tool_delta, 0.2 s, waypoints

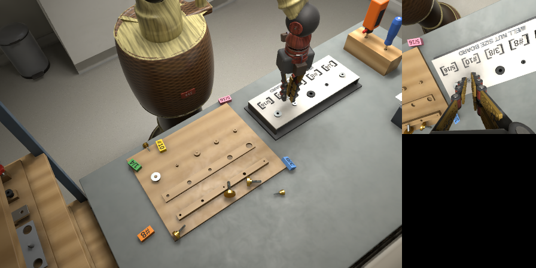R 203 797 702, -1 100 -1, 97 1 24, 11. Base. Camera 891, -8 81 58, 100 9 0

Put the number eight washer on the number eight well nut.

R512559497499500491499 B500500500
